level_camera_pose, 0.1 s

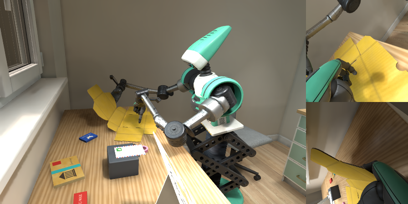R -247 370 1220, 28 -11 -95, -65 71 -27, 96, tips 15 -11 123, 21 105 124, 4 106 125, -12 107 121, -27 104 102. L -60 479 1128, -12 99 1, 0 1 -100, 51, tips 14 -1 124, 15 -90 126, 6 -44 73, -10 -41 65, -21 -40 59. Base. Camera 495, 1 31 95, 100 -5 0
R438592555528489405435571473096t500500500i500500500m500500500r500500500l500500500 L485620532488599501500501400051t500500500i500500500m500500500r500500500l500500500 B500500500

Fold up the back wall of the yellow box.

R443590555534492406429563469096i500499500l499504498 L485624532489599501500501400048t502497500i501500500r500500499
